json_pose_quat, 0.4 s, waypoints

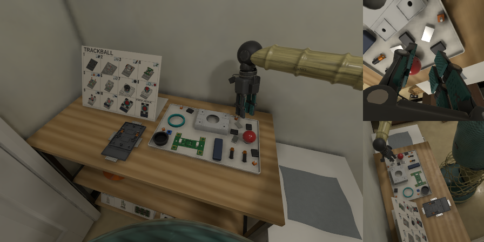R 724 -82 903, -23 -18 -96, 61 -79 0, 34. Base. Camera 129 23 1375, 68 20 -70, 29 -96 0
{"arm": {"position": [0.724, -0.082, 0.903], "rotation": [0.049, 0.936, 0.320, -0.141], "gripper": 0.034}, "base": [0.000, 0.000, 0.000]}

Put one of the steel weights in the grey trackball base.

{"arm": {"position": [0.724, -0.082, 0.866], "rotation": [0.049, 0.936, 0.319, -0.142]}}
